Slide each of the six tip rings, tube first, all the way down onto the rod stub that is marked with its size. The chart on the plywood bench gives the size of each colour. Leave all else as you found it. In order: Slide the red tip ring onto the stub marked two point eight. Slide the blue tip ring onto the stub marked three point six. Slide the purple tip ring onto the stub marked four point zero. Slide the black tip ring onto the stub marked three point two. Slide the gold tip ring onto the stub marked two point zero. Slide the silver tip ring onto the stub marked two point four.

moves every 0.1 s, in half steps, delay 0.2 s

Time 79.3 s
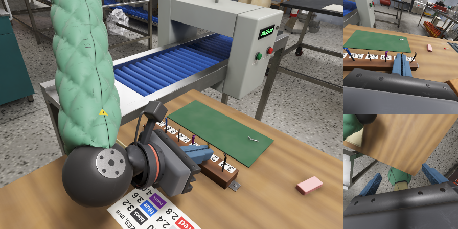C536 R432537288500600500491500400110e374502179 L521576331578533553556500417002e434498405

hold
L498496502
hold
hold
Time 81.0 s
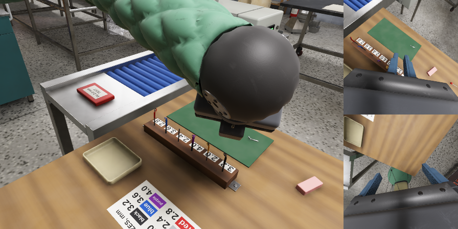C536 R432537288500600500491500400110e374502179 L531561336516577562597499476016e436507396

L542492532441420485500
L544496532443418477500
L544504534448418469500
L542518534452420463500e502540612
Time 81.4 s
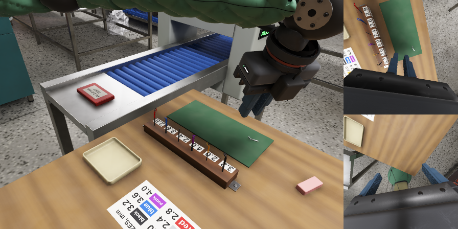C536 R432537288500600500491500400110e374502179 L540560341492596525594499533016e438515397

L540536532460424458500e494546618
L534552528468434460500e491552601
L523568519478452467500e494552566
L513572509487470477500
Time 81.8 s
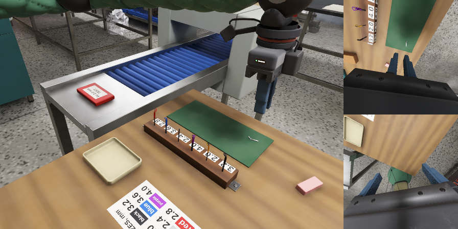C536 R432537288500600500491500400110e374502179 L549563348512599492561499579016e437521423

L504564502493486488500
R498498500 L500550504498494494500
L498530502
L496514502
